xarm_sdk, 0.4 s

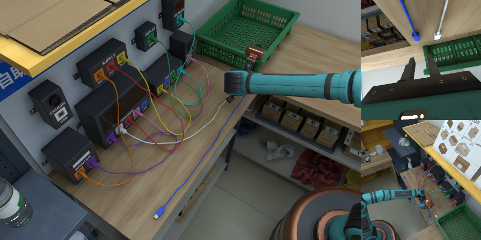R 650 -318 74, -13 -80 -59, 99 -16 0, 30. Camera 551 615 906, 26 -57 -78, -91 -42 0
arm.set_servo_cartesian([649.5, -317.7, 74.3, 179.9, 54.0, 80.9])
arm.set_gripper_position(235)

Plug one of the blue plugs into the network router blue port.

arm.set_servo_cartesian([649.0, -317.6, 64.9, 180.2, 54.0, 81.1])
